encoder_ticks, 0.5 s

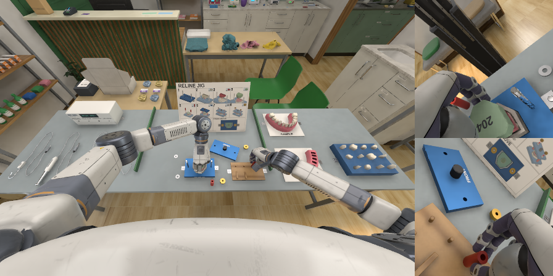R joints 11 57 -46 115 24 -51 41, 438 -245 50, -3 -1 -100, 96 27 -3, 12, tips 15 30 125, 24 58 126, 6 56 126, -10 40 66, -21 39 60. L joints 58 14 -84 71 92 -98 -123, 425 43 61, 0 -1 -100, 100 -1 0, 52, tips 15 -11 124, 24 -78 125, 6 -78 125, -10 -43 56, -22 -42 51. Torso joints 871. Base. Head 0 54. Camera 123 0 712, 58 0 -81, 0 -100 0
2172,2693,1530,3360,2319,1469,2510,12,15,30,125,24,58,126,6,56,126,-10,40,66,-21,39,60,2703,2203,1087,2856,3095,936,651,52,15,-11,124,24,-78,125,6,-78,125,-10,-43,56,-22,-42,51,871,0,0,2048,2049,2666

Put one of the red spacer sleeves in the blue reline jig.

2179,2697,1533,3377,2326,1451,2512,0,16,48,119,22,49,123,6,50,122,-10,40,61,-20,39,55,2703,2203,1087,2857,3095,936,651,39,15,-10,124,24,-77,125,6,-77,125,-10,-43,56,-21,-41,51,871,0,0,2048,2050,2666
